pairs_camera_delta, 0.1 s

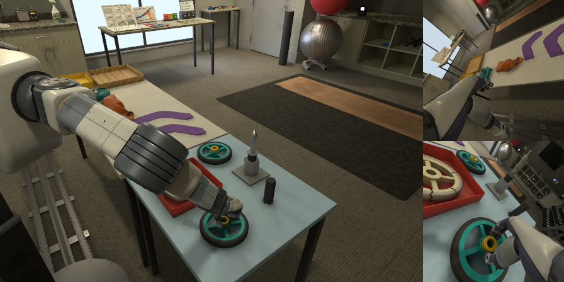R 44 269 919, 1 84 54, 54 -46 70, 37, tips 15 21 124, 24 74 125, 6 72 125, -10 43 56, -22 42 51. L -866 -319 1194, 0 84 54, -40 49 -77, 96, tips 15 12 123, 21 -106 124, 4 -106 125, -13 -107 122, -28 -104 102. Base. Camera 765, 0 -84 -54

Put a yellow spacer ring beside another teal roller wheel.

R: position x=+0 y=+0 z=+0 rotation rx=+0.0 ry=+0.1 rz=+0.1 grip=+23 thumb thumb_x=+0 thumb_y=-13 thumb_z=+0 index index_x=+0 index_y=+10 index_z=+0 middle middle_x=+0 middle_y=+12 middle_z=+0 ring ring_x=+0 ring_y=-2 ring_z=+4 little little_x=+1 little_y=-2 little_z=+5 | L: position x=+0 y=+0 z=+0 | base forward=+0 left=+0 turn_left=+0.0
